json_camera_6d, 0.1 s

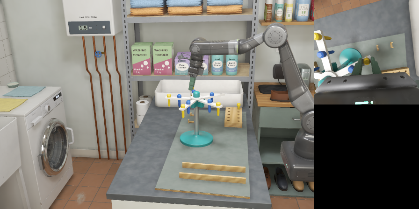R 181 -93 1820, -13 91 40, 31 -35 89, 25. Base. Camera 819, -4 -93 -36
{"arm": {"position": [0.181, -0.093, 1.820], "rotation": [-0.942, -0.241, 0.235, 0.309, -0.347, 0.885], "gripper": 0.025}, "base": [0.000, 0.000, 0.000]}

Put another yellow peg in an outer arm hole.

{"arm": {"position": [0.181, -0.093, 1.819], "rotation": [-0.942, -0.241, 0.235, 0.309, -0.347, 0.885], "gripper": 0.034}, "base": [0.000, 0.000, 0.000]}
